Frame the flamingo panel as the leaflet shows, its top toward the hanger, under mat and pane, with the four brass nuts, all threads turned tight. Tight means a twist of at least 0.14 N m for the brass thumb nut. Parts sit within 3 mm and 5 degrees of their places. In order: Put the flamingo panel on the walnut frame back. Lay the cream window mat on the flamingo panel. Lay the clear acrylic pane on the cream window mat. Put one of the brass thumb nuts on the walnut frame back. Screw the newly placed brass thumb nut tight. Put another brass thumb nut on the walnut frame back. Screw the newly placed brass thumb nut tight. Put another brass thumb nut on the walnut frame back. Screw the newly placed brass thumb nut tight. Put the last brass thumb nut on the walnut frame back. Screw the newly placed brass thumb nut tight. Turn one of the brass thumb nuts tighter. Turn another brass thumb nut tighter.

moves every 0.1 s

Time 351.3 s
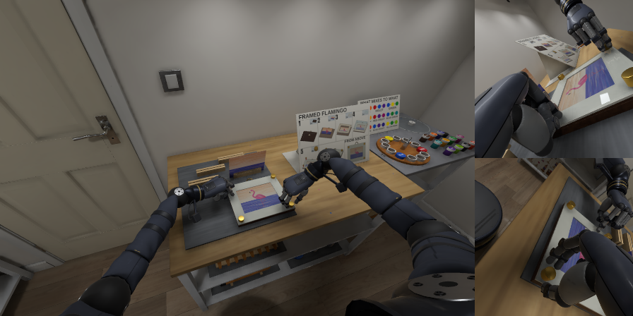C542 R554649353499600500404499472028t514525624i524568625m506568625r490540565l479539558e608599293 L494652365553580529430561463000t521456580i517452624m506457575r490460566l478461560e430618270

hold
hold
R500502502t500506500i500495500m500495500
R500503502 Li503513494
Rt500505500i500495500m500495500
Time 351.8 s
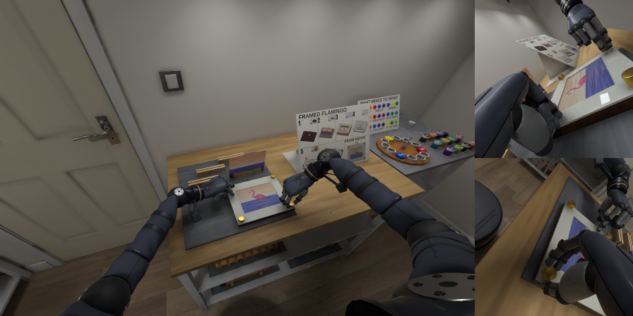C542 R554650353499600500404500472019t515530624i524564625m506564625r490540566l479539560e608599293 L494652365553579529430561463000t521456580i517452624m506457575r490460566l478461560e430618270

R500503503t500504500i500495500m500495500
Rt500505500i500495500m500495500
R500503502500501500500t501505499i499497499m500497499 Li503514494
Rt502516494i498492497m499493496r500500498l500500498
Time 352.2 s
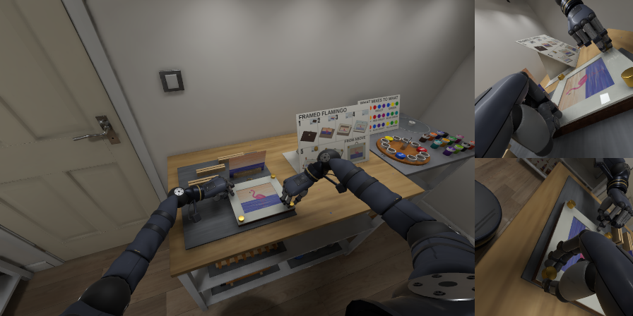C542 R554650353499600500404500473015t515531625i524562626m506562626r490540566l479539560e609599293 L494652365553579529430561463000t521456580i517452625m506457575r490460566l478461560e430618270

Rt503527489i497487495m499488494r500500497
Rt504530487i498485494m499486493r500500497l501500497
R499501503499504500500i498484494m500485493r500500497
R499502503499520500500r500500497l501501498
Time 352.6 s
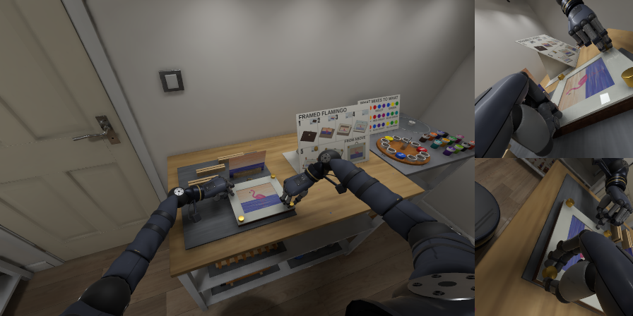C542 R554650353500600500402500479013t515533624i525561625m506561625r490540562l479540556e609599292 L494652365553579529430561463000t521456580i517452624m506457575r490460566l478461560e430618270

R499502502500538499500r500500497l500500498
R500502501500547499500r500500497l500500498
R500501502500545500500
R500501503500528501500i496486495r500501497l500501498
